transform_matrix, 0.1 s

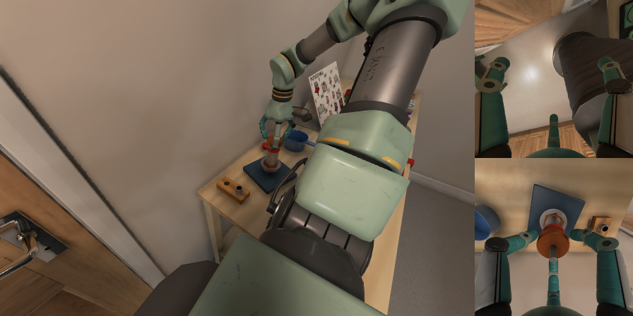R 228 -592 180, 0 0 -100, 62 79 0, 60, tips 0 -38 147, 33 19 147, -33 18 147. L 283 136 222, 0 0 -100, 0 -100 0, 142, tips 0 82 147, 71 -41 147, -71 -41 147. Base. Head -59 41. Camera 67 -74 551, 39 -64 -66, -85 -52 0
right matrix: -0.788 0.616 -0.004 0.228 0.616 0.788 0.001 -0.592 0.004 -0.002 -1.000 0.180; gripper: 0.060; thumb: 0.000 -0.038 0.147; index: 0.033 0.019 0.147; middle: -0.033 0.018 0.147
left matrix: 1.000 0.000 -0.002 0.283 0.000 -1.000 0.002 0.136 -0.002 -0.002 -1.000 0.222; gripper: 0.142; thumb: 0.000 0.082 0.147; index: 0.071 -0.041 0.147; middle: -0.071 -0.041 0.147
base: 0.000 0.000 0.000
head: -1.022 0.715

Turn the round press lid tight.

right matrix: -1.000 0.026 -0.005 0.227 0.026 1.000 -0.001 -0.592 0.005 -0.001 -1.000 0.180; gripper: 0.061; middle: -0.033 0.019 0.147
left matrix: 1.000 0.000 -0.001 0.282 0.000 -1.000 0.002 0.136 -0.001 -0.002 -1.000 0.222
